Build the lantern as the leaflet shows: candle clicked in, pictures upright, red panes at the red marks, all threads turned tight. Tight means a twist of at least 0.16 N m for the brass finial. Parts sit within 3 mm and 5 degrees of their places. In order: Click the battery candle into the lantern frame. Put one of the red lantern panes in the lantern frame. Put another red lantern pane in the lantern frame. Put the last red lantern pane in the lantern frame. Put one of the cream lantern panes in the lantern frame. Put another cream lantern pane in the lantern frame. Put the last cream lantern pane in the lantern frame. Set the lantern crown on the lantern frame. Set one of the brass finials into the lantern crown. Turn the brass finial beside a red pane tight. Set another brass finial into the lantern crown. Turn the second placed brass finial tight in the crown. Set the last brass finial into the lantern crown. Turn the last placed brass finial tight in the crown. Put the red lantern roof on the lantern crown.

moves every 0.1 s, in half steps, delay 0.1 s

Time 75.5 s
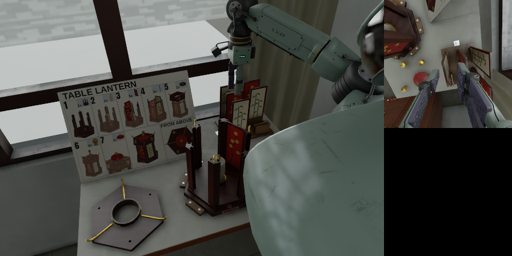C538 R531608439500600499488501599033e592577380

R505524547502476501503
R503512526
R500504508502496499500
hold
hold
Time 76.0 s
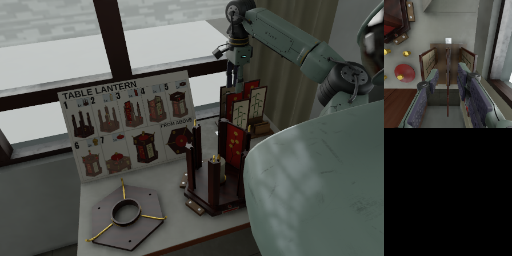C538 R532612449500600499471501596036e586580383

hold
hold
R500528500e512506495
R500556500502500501492e518506495
R499568502e520514495
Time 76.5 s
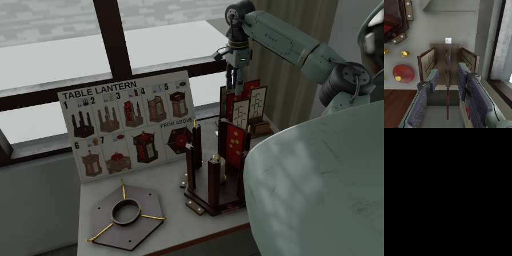C538 R532616449500600500471500596036e587581383

R502564501500500500484e517522499
R500556500
R500548500
R500530500
hold
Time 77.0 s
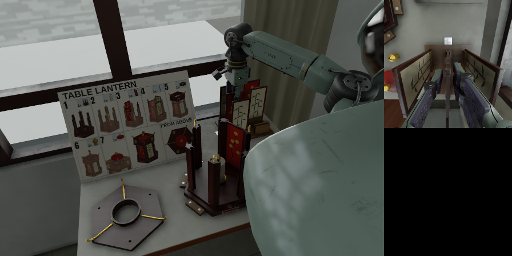C538 R532631449500600500471500596020e591586383

R500500500
R500500500500500500480
R500500500
hold
hold
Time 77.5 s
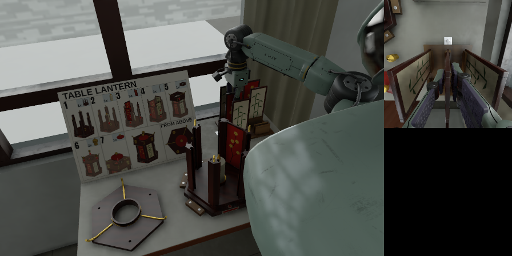C538 R532632449500600500471500596009e592587383

hold
hold
hold
hold
R500468500
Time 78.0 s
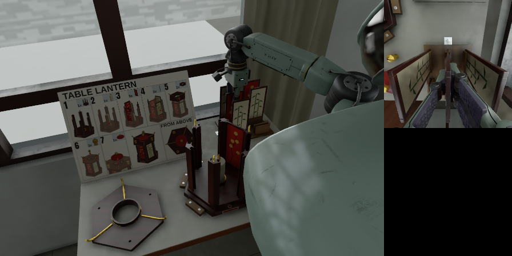C538 R532632449500600500471500596004e592587383

R500434500
R499406498
R497400495500498500500
R495398490500492500500
R493396481500486500500
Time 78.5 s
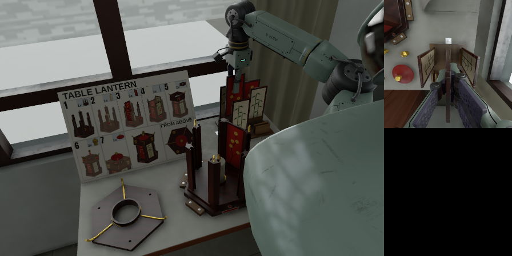C538 R532612448500600500470500595004e588578382

R487402467500476500500
R480412455500468500500
R472428438498466499500
R467442421498464499500
R463458412500464500500
